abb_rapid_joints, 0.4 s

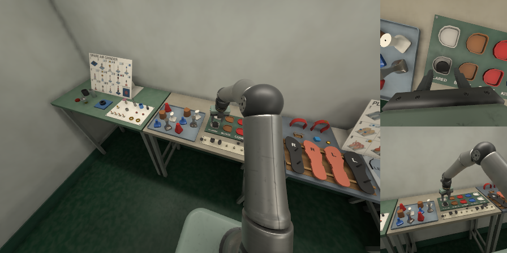R joints -18 47 1 81 -1 43 2, 649 214 70, 15 6 -99, 31 -95 -1, 52. Torso joints 539. Base. Camera 7 176 706, 63 22 -75, 33 -94 0
MoveAbsJ [-18.5,46.6,1.3,81.3,-0.9,43.0,2.1], vmax, fine, tool0;
g_MoveTo 52.1;
Set_torso [538.9];
Set_base [0.0,0.0,0.0];

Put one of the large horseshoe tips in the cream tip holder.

MoveAbsJ [-18.6,46.6,1.4,81.6,-0.8,42.7,2.1], vmax, fine, tool0;
Set_base [0.0,-0.2,0.0];
